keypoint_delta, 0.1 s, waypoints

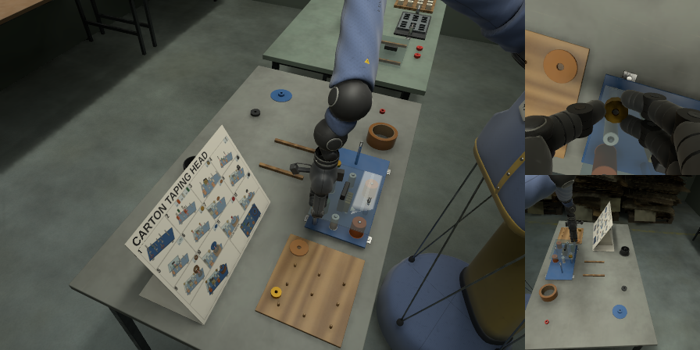R 157 804 641, 0 100 0, 19 0 98, 15, tips 0 -19 176, 15 18 177, -15 20 177. Base. Camera 903, 0 73 69, 100 0 0

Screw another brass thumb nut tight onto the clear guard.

R498500500492500521508500479t500521490i500485494m500484493 B500500500
